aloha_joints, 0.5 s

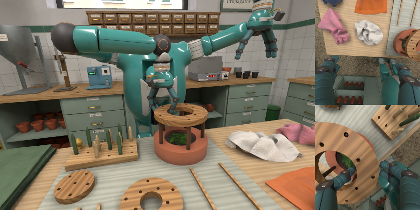R joints 98 43 -78 116 -86 83 48, 352 -30 967, 0 2 -100, -70 -71 -1, 56, tips 0 -37 146, 12 36 146, -12 36 146. L joints 98 92 -60 110 -66 106 -45, 370 337 1157, 0 0 -100, 0 -100 0, 126, tips 0 75 145, 12 -74 147, -12 -74 147. Torso joints 480. Base. Camera 900 -151 1160, -94 17 -30, 19 98 -4
[1.718, 1.611, -1.050, 1.923, -1.146, 1.855, -0.778, 1.00, 0.000, 0.075, 0.145, 0.012, -0.074, 0.147, -0.012, -0.074, 0.147, 1.712, 0.751, -1.353, 2.025, -1.496, 1.454, 0.836, 0.45, 0.000, -0.037, 0.146, 0.012, 0.036, 0.146, -0.012, 0.036, 0.146, 0.480, 0.000, 0.000, 0.000]

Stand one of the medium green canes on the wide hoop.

[1.718, 1.611, -1.050, 1.923, -1.146, 1.855, -0.778, 1.00, 0.000, 0.075, 0.145, 0.012, -0.074, 0.147, -0.012, -0.074, 0.147, 1.749, 0.766, -1.316, 2.021, -1.441, 1.487, 0.829, 0.47, 0.000, -0.038, 0.145, 0.012, 0.038, 0.146, -0.012, 0.038, 0.146, 0.480, 0.000, 0.000, 0.000]
